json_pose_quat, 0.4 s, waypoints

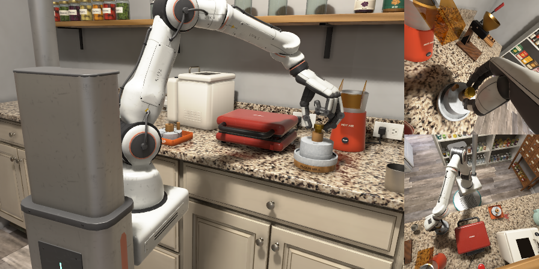R 505 -455 154, 0 0 -100, 2 -100 0, 36, tips 21 37 176, 33 94 178, 9 95 177, -14 57 94, -31 56 84. Base. Camera -655 -477 425, 89 35 -28, 37 -93 1
{"arm": {"position": [0.505, -0.455, 0.154], "rotation": [0.002, -1.000, -0.009, -0.002], "gripper": 0.036, "thumb": [0.021, 0.037, 0.176], "index": [0.033, 0.094, 0.178], "middle": [0.009, 0.095, 0.177], "ring": [-0.014, 0.057, 0.094], "little": [-0.031, 0.056, 0.084]}, "base": [0.000, 0.000, 0.000]}

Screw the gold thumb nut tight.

{"arm": {"position": [0.505, -0.455, 0.155], "rotation": [0.000, -1.000, -0.016, -0.003], "gripper": 0.021, "thumb": [0.021, 0.047, 0.176], "index": [0.033, 0.086, 0.178], "middle": [0.009, 0.086, 0.178], "ring": [-0.014, 0.057, 0.093], "little": [-0.030, 0.056, 0.084]}}
